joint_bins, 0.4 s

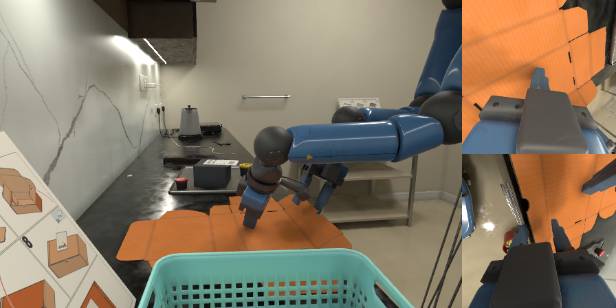R joints -46 16 78 -9 -71 -68, 481 155 900, 38 19 -90, 81 39 43, 50. L joints 16 19 68 28 -77 -24, 602 258 879, 31 -39 -87, -13 -92 37, 0. Torso joints 788. Base. Camera 429 923 1167, 31 -93 -18, -95 -31 -1

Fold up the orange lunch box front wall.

126 122 135 127 126 130 136 127 119 141 127 125 131 0 128 128 128 128
